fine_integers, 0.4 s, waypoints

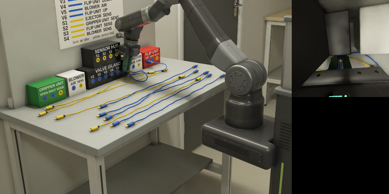R 737 15 47, 17 13 -98, 15 -98 -10, 12. Base. Camera -733 1213 589, 70 -63 -35, -68 -73 -4
73663,1539,4669,-30061,-2087,-2772,1220,0,0,0

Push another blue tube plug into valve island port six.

73380,1528,4869,-30069,-2071,-2806,2815,-43,1,-1
